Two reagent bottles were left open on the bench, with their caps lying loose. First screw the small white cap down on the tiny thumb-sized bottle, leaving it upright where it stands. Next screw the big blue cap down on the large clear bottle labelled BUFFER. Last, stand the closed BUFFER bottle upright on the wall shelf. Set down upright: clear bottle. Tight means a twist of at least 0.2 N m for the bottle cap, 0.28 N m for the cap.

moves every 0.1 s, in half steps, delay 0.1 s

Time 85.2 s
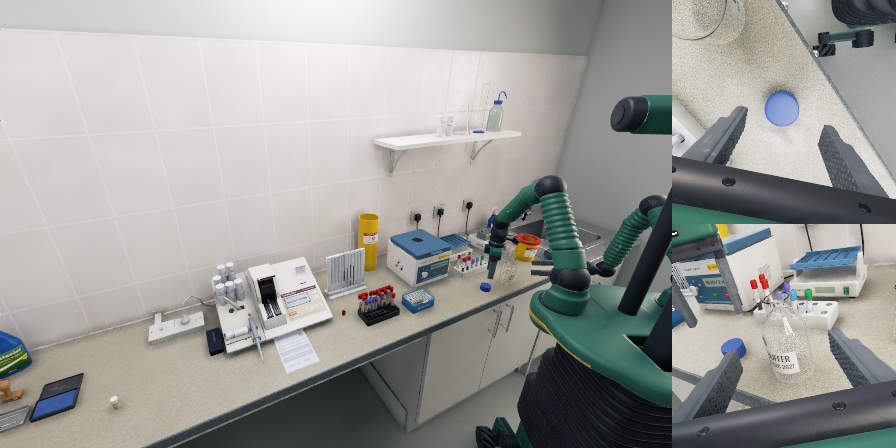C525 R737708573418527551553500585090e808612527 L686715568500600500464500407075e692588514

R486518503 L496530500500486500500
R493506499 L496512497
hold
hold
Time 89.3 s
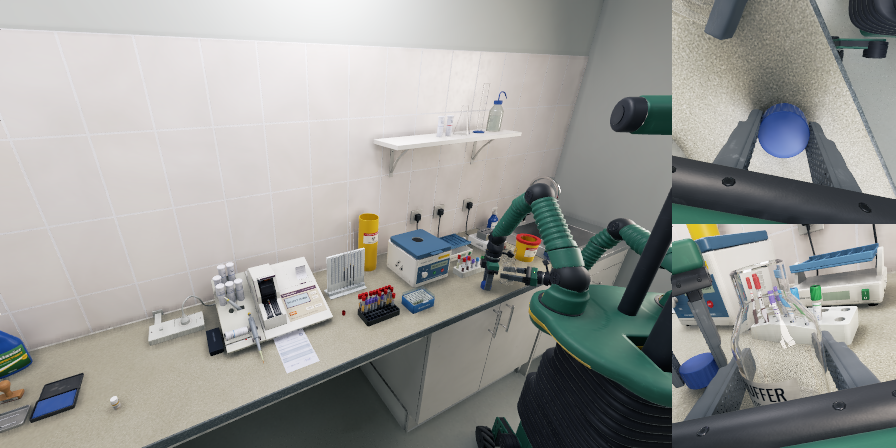C525 R712723588417514554554500584069e795641538 L686731569500600501475501403045e692598525

L521424507497454499500
L531418514500446500500
L537414515500444500500
L541414515500444500500
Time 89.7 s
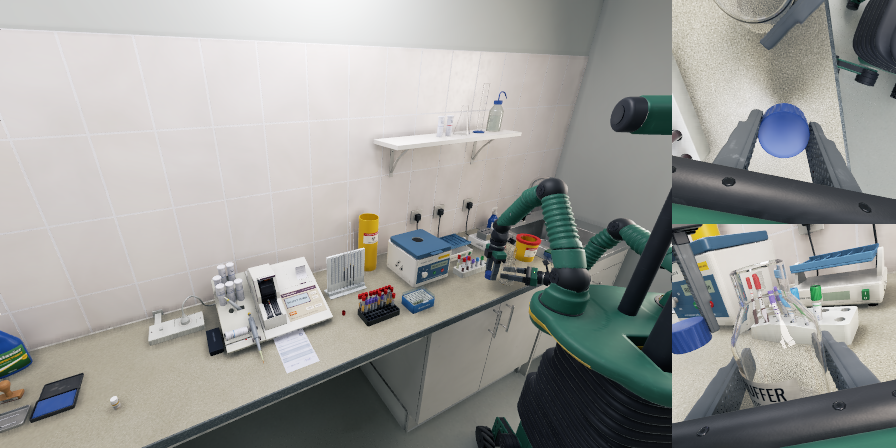C525 R712723588417514554554500584069e795641538 L690716571500600500506500400045e698591517

L544418516500444500500
L547430519500442500500
L548442521498444501500
L546458520498448501500e519502502
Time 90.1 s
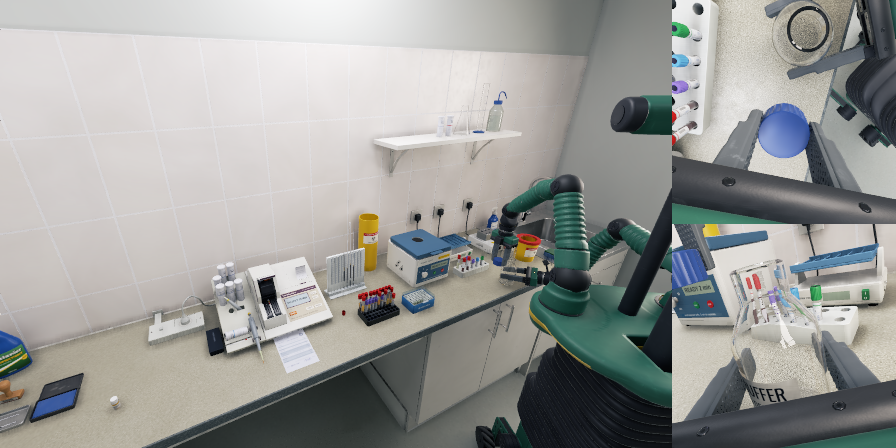C525 R712723588417514554554500584069e795641538 L699700575500600501546500411045e704586510

L542472517500454500500e516504505
L530484512502466499500
L520490508502478499500
L510494502500490500500
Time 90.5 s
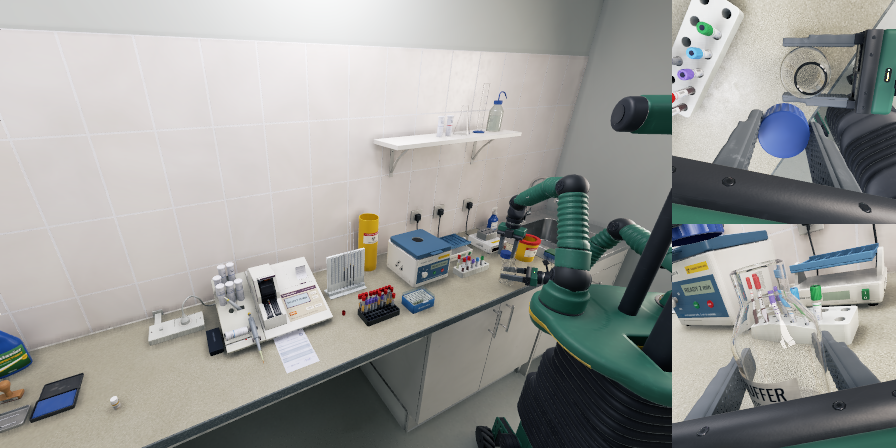C525 R712723588417514554554500584069e795641538 L707694579500600500572500430045e708586510

hold
hold
hold
L513508505505500488500
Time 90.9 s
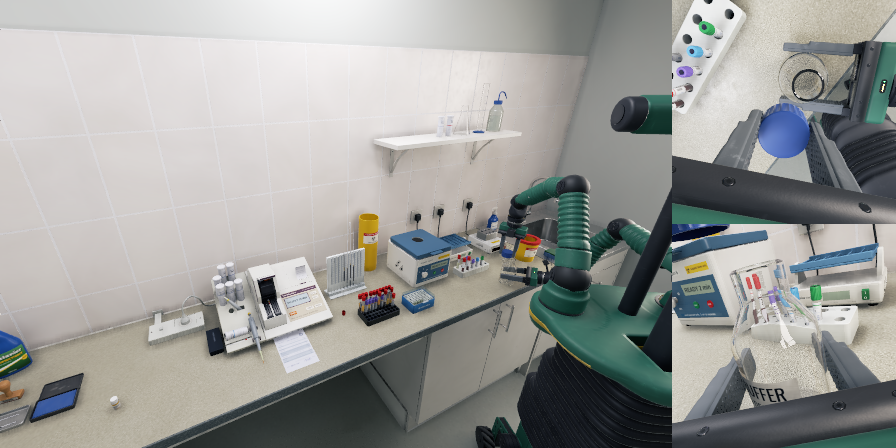C525 R712723588417514554554500584069e795641538 L708693579500600500575500434045e709587510

L528522511509500478500
L534530514513500471500
L537528515513500471500
L530516512511500481500
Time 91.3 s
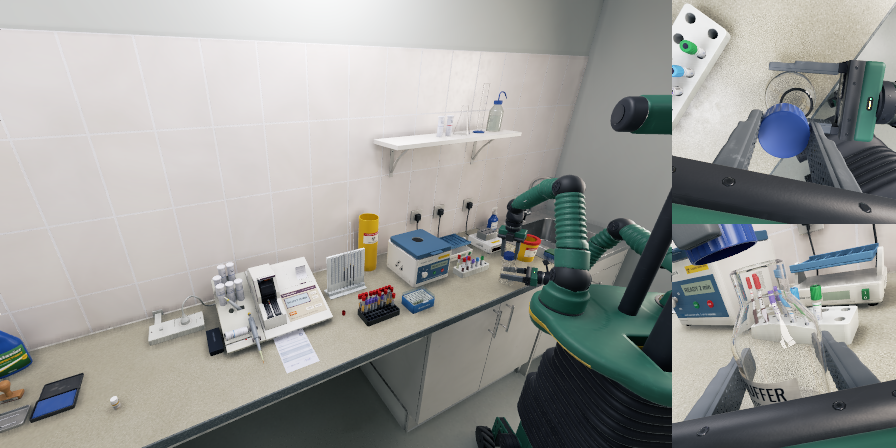C525 R712723588417514554554500584069e795641538 L714698582515599506574493433045e706587512

L521506507
L517500503500500500500
L514500502498500505500
L508500503494500514500
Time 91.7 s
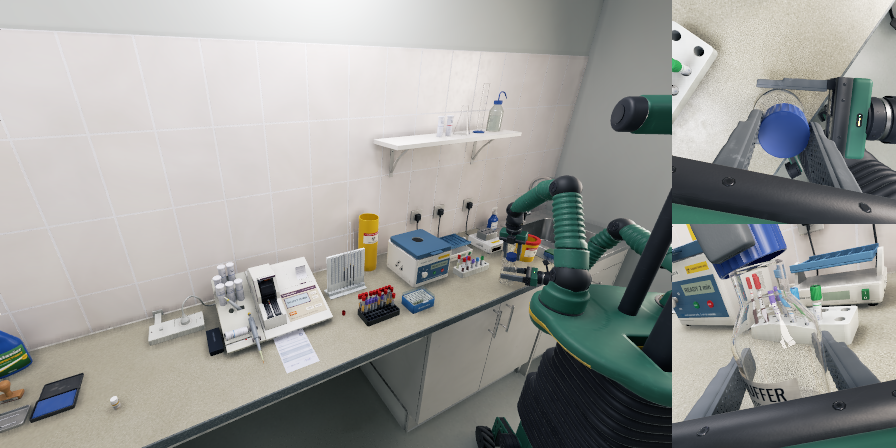C525 R712723588417514554554500584069e795641538 L718700584520598509574491433045e705588513

L505502502489500523500
L504502500488500526500
L502502499491500522500
L499502498497500513500
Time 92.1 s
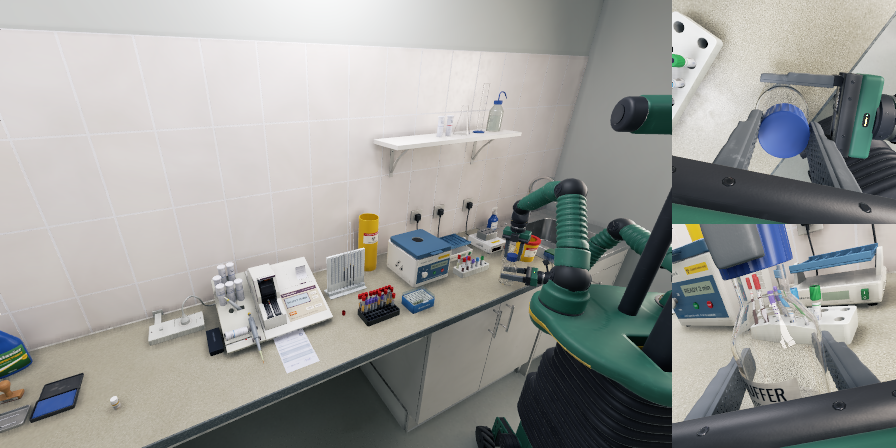C525 R712723588417514554554500584069e795641538 L719701584506600502575497433045e712592516

L498502496500500504500
hold
L498498496
hold
hold
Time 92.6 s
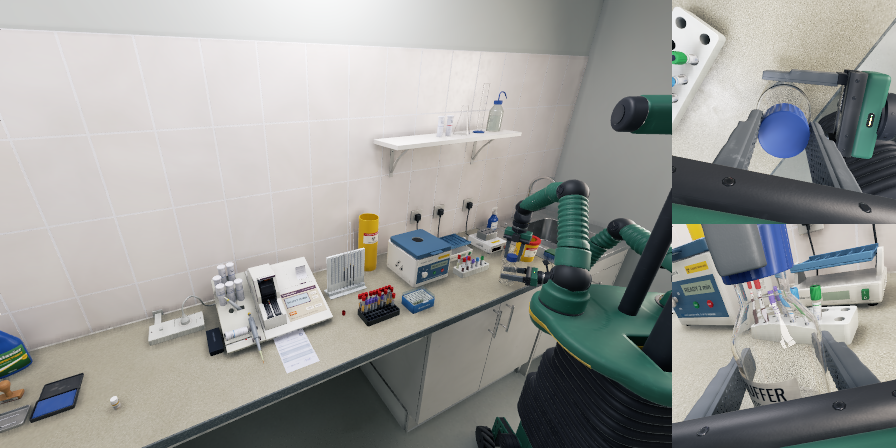C525 R712723588417514554554500584069e795641538 L719702584500600500575500433045e714593516

L499496498
hold
hold
L499496498
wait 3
L499504498
L499510498
L499512498
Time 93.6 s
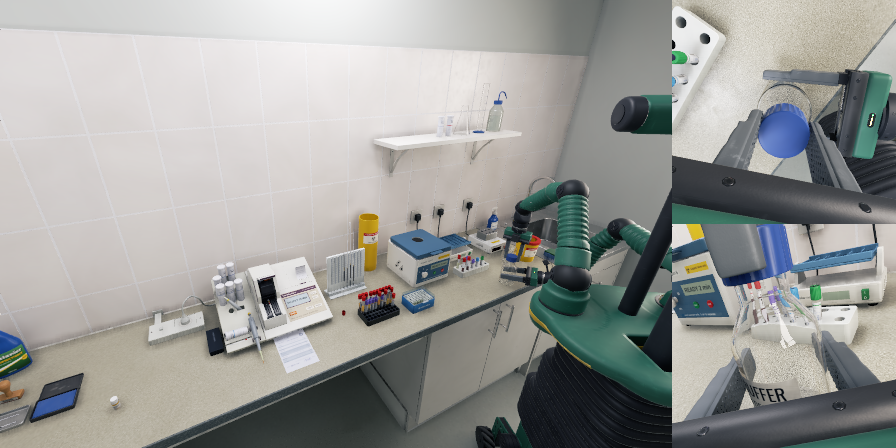C525 R712723588417514554554500584069e795641538 L718702584500600500575500433045e714593516

L499510498500502500500
L499506498500520500500
L499502498500544500500
L497500499500576500500
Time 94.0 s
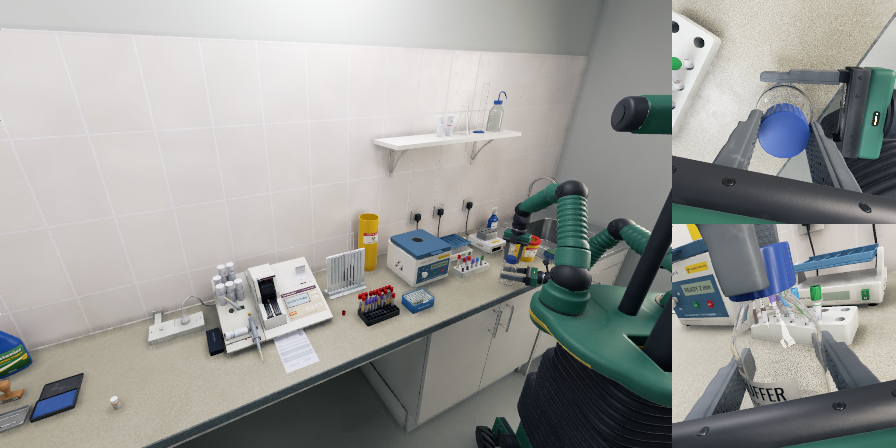C525 R712723588417514554554500584069e795641538 L718704584500600500568500427045e714594518

L497500499500598500500
L497500499500610500500
L497500499500612500500
L497500499500614500500
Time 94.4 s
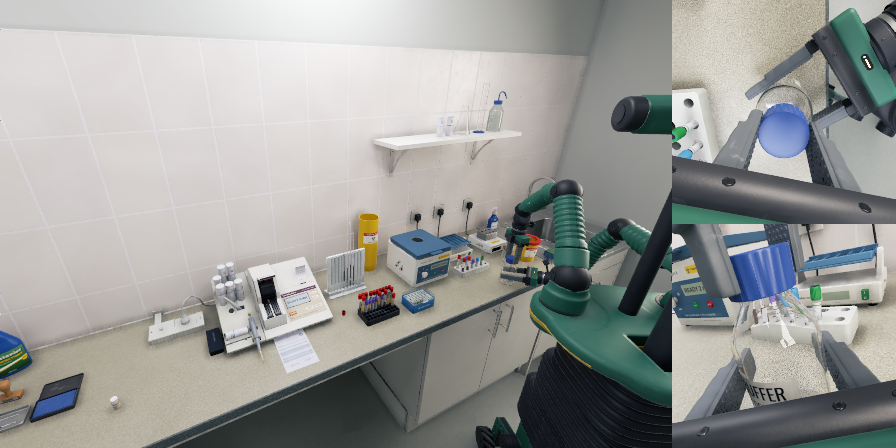C525 R712723588417514554554500584069e795641538 L719704584500600500506500400045e710593518

L497500499500614500500
L497500499500612500500
L497500499500612500500
L497500499501614502500
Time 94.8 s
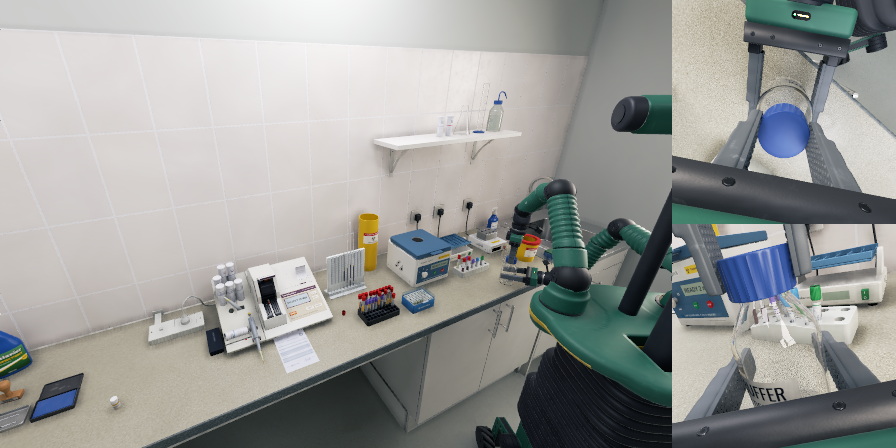C525 R712723588417514554554500584069e795641538 L719705584501600500432500426045e705593519

L497500499501614502500
L497500499501612502500
L497500499499612503500
L497500499501614502500e469512513
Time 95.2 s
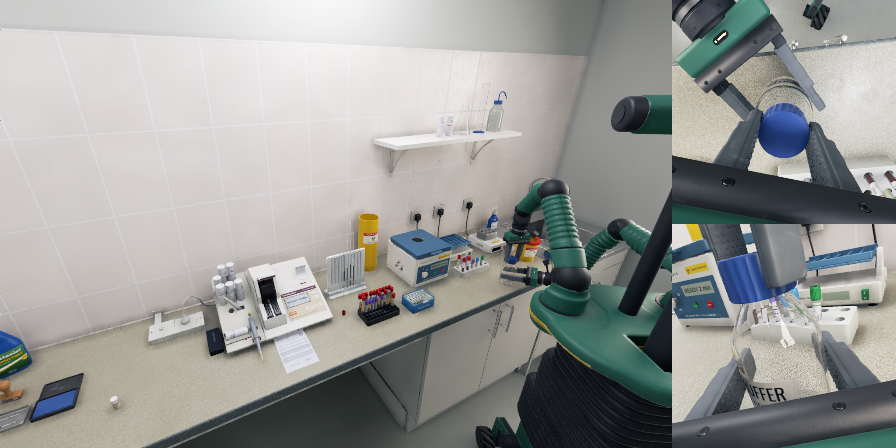C525 R712723588417514554554500584069e795641538 L719705584501600500400501498045e700593520

L497500499501614502500
L497500499501612502500
L498500501501612502500
L498500501501612502500
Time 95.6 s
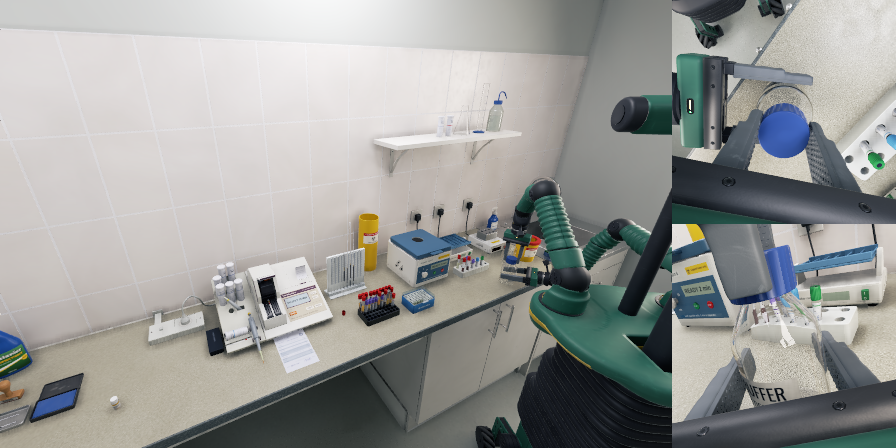C525 R712723588417513554554500584069e795641538 L718705584500600500429500570045e693595522

L498500501501614502500
L498500501501614502500
L498498501501612502500
L498498501503612501500
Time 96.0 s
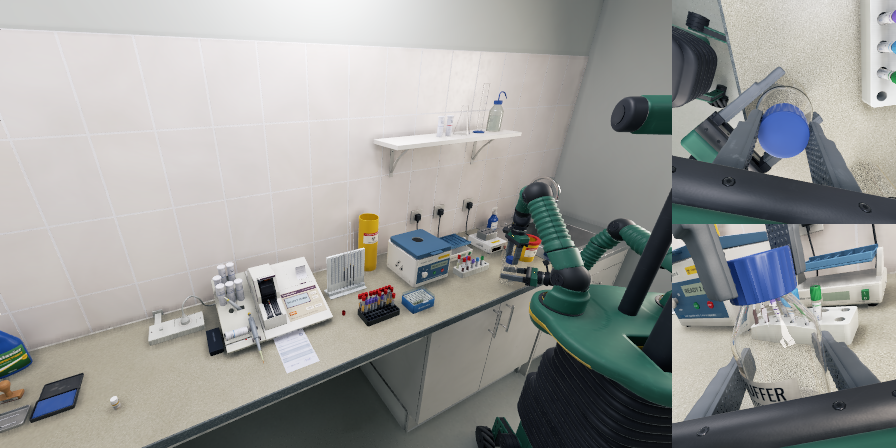C525 R712723588417514554554500584069e795641538 L718705584500600499502501600045e688597524

L497498499503612501500
L499498498503612501500
L500498500502612499500e468522512
L500498500500612500500
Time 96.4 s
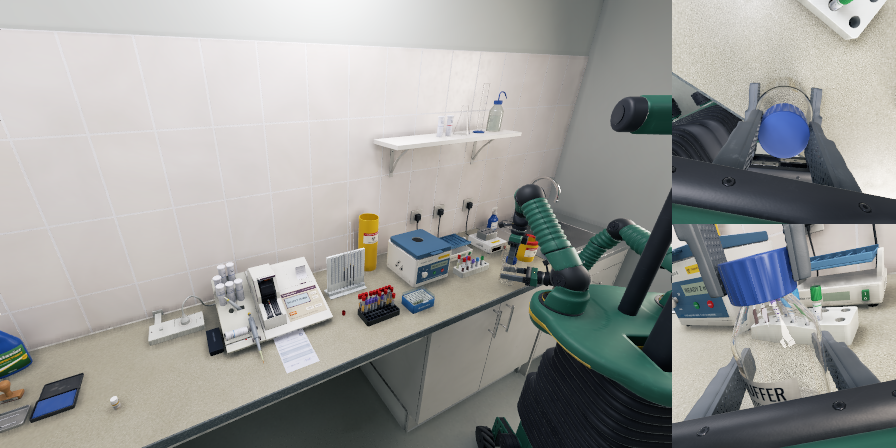C525 R712723588417514554554500584069e795641538 L718705584500600500573500568045e682599525

L500498500500612500500
L499498498502612499500
L499498498502608499500
L499498498502588499500
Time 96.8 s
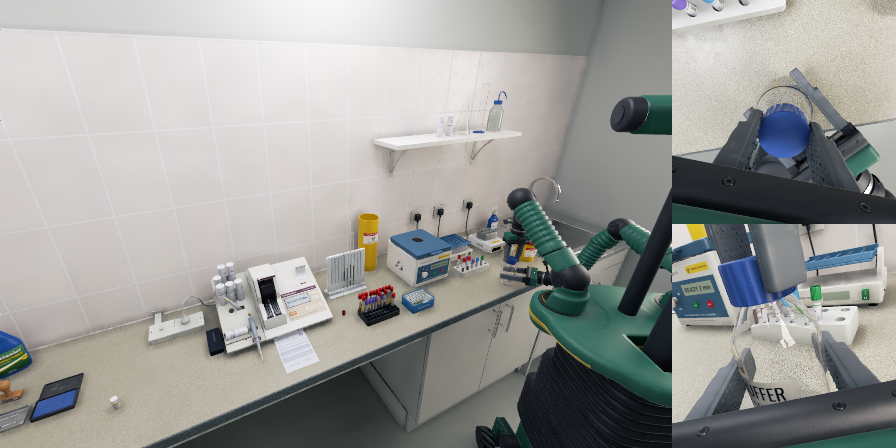C525 R712723588417514554554500584069e795641538 L718705584500600500600500495045e676603527

L499498498500564500500
L499498498500534500500
hold
hold
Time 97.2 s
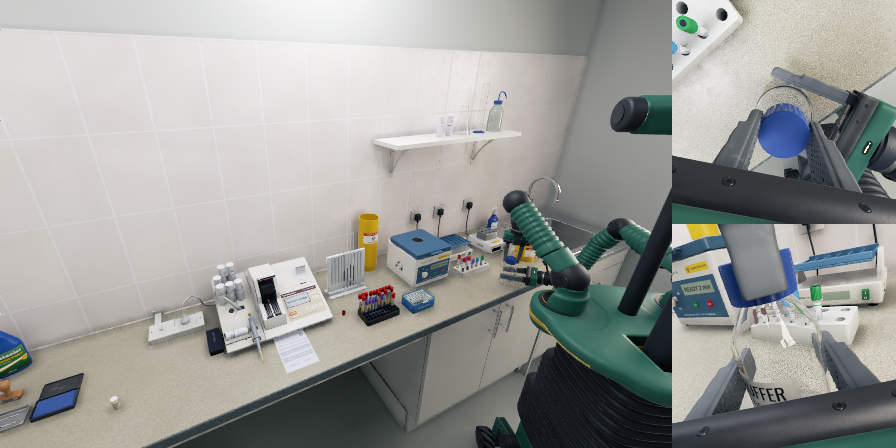C525 R712723588417514554554500584069e795641538 L718705584500600500590500457045e673606527

L499498498500500500515
hold
hold
hold
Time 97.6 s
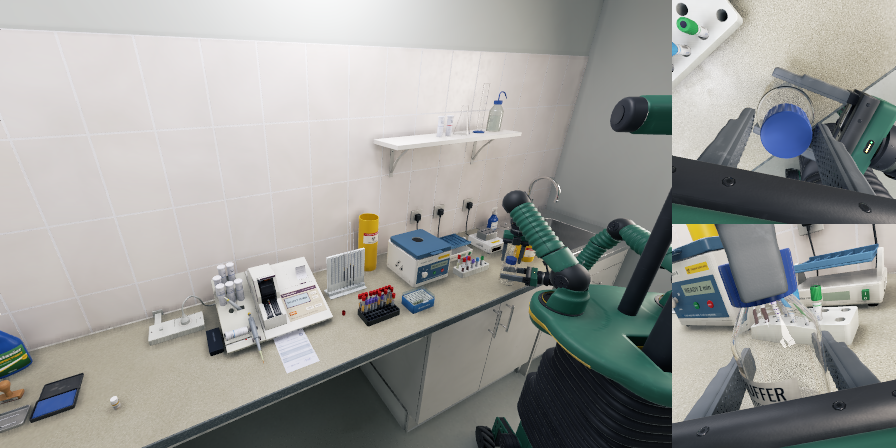C525 R712723588417514554554500584069e795641538 L718705584500600500590500457060e673606527

L503498496500496500500
L503498496500478500500
L502496499501456502500e507498501
L502496499501434502500
